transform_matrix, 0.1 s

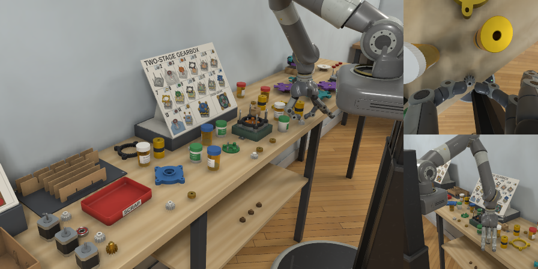R 265 -301 27, -8 -4 -100, -88 -46 9, 14, tips 0 -20 158, 30 116 164, 0 18 160, -30 120 162. Base. Camera 221 1211 647, 28 -85 -44, -95 -32 1
matrix: 0.463 -0.883 -0.079 0.265 -0.886 -0.461 -0.039 -0.301 -0.002 0.088 -0.996 0.027; gripper: 0.014; thumb: 0.000 -0.020 0.158; index: 0.030 0.116 0.164; middle: 0.000 0.018 0.160; ring: -0.030 0.120 0.162
base: 0.000 0.000 0.000

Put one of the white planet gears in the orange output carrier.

matrix: 0.463 -0.883 -0.078 0.265 -0.886 -0.461 -0.041 -0.300 0.000 0.088 -0.996 0.021; thumb: 0.000 -0.019 0.158; index: 0.030 0.121 0.160; ring: -0.030 0.124 0.159
